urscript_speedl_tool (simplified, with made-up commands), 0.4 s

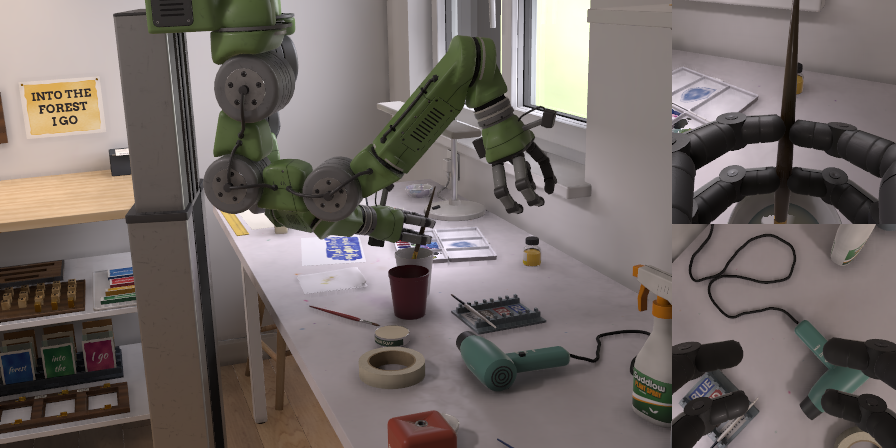R 306 366 1348, 40 91 -11, -46 10 -88, 46, tips 18 -31 131, 18 31 131, -18 31 131, -18 -31 131. L 162 511 1734, 81 29 51, 54 0 -84, 1, tips 15 10 132, 18 -7 131, -18 -9 130, -18 10 130. Base. Camera 649, -1 27 96, 100 5 0

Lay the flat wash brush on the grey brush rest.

right: speedl(in_tool([-0.001, -0.001, -0.001, 0.00, 0.00, 0.00]), a=5)
right: rq_move(162)
right: set_thumb([0.000, 0.000, 0.000])
right: set_index([0.000, 0.000, 0.000])
right: set_middle([0.000, 0.000, 0.000])
right: set_ring([0.000, 0.000, 0.000])
left: speedl(in_tool([-0.009, -0.013, -0.027, 0.00, 0.00, 0.00]), a=5)
left: rq_move(255)
left: set_thumb([0.000, 0.000, 0.000])
left: set_index([0.000, 0.000, 0.000])
left: set_middle([0.000, 0.000, 0.000])
left: set_ring([0.000, 0.000, 0.000])
set_base([0.000, 0.000, 0.000])
